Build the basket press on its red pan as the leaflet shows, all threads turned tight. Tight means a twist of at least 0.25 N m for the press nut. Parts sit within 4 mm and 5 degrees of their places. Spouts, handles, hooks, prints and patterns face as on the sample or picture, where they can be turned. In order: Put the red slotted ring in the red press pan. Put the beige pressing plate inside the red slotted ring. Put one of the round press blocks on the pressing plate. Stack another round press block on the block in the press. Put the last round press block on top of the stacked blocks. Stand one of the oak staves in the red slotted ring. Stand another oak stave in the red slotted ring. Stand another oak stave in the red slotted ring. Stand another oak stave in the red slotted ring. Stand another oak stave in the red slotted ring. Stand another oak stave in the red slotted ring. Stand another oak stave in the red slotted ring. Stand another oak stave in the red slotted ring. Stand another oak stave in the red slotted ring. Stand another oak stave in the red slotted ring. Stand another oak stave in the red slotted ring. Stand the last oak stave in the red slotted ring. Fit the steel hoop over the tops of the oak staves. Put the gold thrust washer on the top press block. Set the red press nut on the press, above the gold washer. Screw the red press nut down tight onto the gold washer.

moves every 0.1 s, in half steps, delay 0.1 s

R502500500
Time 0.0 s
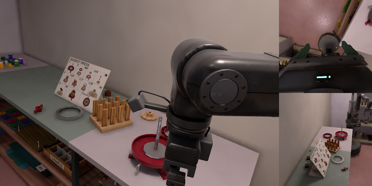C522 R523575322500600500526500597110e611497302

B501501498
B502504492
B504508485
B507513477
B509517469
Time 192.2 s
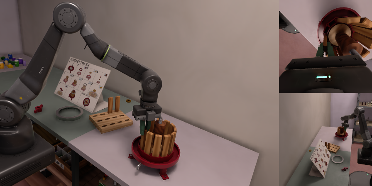C522 R518621434500600500592500538011e440512441

hold
hold
hold
R498496500
R498486500
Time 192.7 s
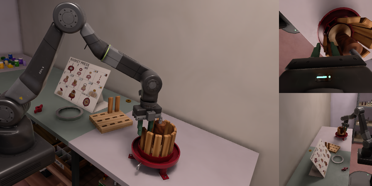C522 R518621434500600500592500538034e440512441

R496472500
R496458500
R495454508500502498500
R484460527500508500500
R474470550500516500500
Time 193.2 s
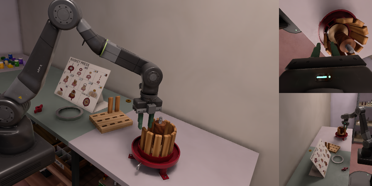C522 R518612436501600500593499537034e436510440

R464484573500526500500
R457496588500534500500
R453506592500536500500
R455508590500538500500
R455510590502538500500
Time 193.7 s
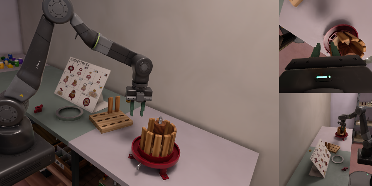C522 R508610456501600499599499511034e428506447

R453510592502538502500
R453510592500538502500
R455510592500538500500
R455510592502538500500
R453510590502538500500
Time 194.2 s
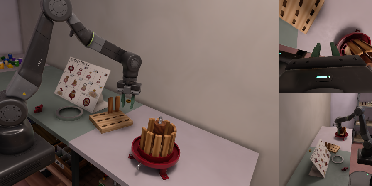C522 R496614481501600499597499476034e422505456

R453510590500538500500
R455510590500538500500
R455510592502538502500
R455512590502538502500
R455512590502538500500
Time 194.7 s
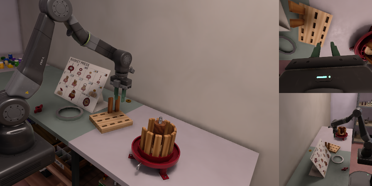C522 R485617505500600499583500444034e418506466

R455510590502538500500
R457510588502536500500
R460514579500532502500
R467516567502524500500
R474516550502514500500
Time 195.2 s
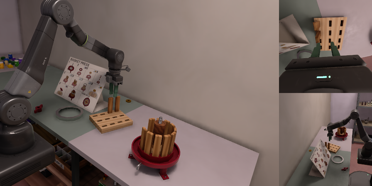C522 R474621528499600499561500421034e416510477

R482514530
R491512513
hold
hold
R498498498
hold
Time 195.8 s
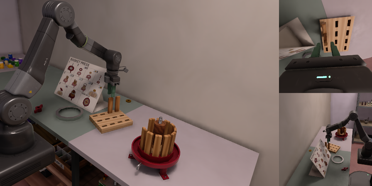C522 R471623534500600500558500418034e415512482

hold
hold
R502498498
R502500496
hold
R498498498
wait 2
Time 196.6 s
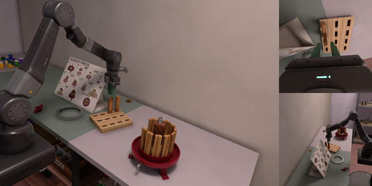C522 R471624534500600500558500418034e415512482

R498510500500502500500
R498524500
R498536500
R498540498500500500466
R498534498
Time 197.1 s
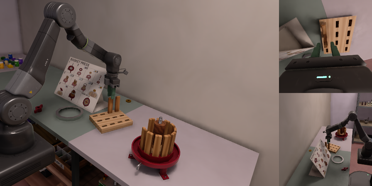C522 R471628534500600500557500418034e416514484

R500524498
R500512498
hold
hold
hold
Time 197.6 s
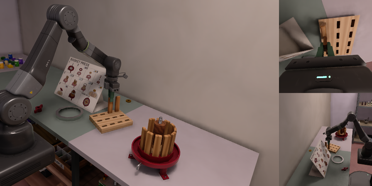C522 R471633534500600500557500418011e418515486

hold
R498496500
R498482500
R500466498
R502454494
R507452481500498500500
R515452463500496500500
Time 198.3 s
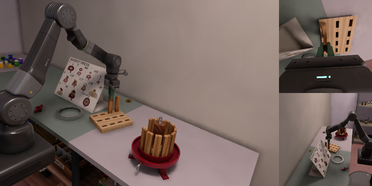C522 R471629534500600500557500418011e416513483

R529458437500494500500
R539464417500492500500
R547474406500490500500
R546480402498490498500
R546480402498490498500
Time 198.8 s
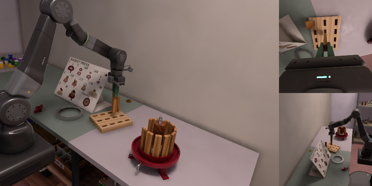C522 R479617517499600501562501422011e417508472

R544480402500490500500
R546482402500490500500
R546482402498490500500
R547480404498490498500
R547480404500490498500
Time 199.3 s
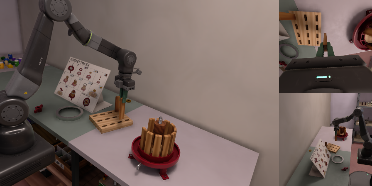C522 R491613494499600500569501427011e420505460

R549484404500490500500
R551486406500490500500
R555492411498490500500
R556494419498490500500
R553500436500492498500
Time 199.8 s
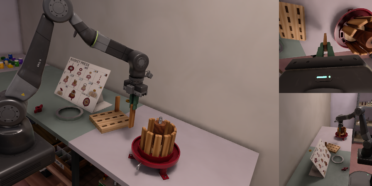C522 R506609466499600500576501435011e426506451

R546502448500494498500
R537502461
R530502470500498500500
R522504480
R517502485
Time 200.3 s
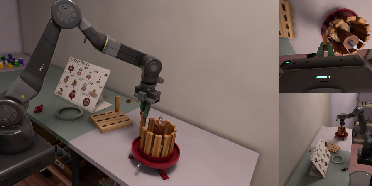C522 R518610453499600500579501439011e435510448

hold
R500498498498500498500
hold
hold
hold
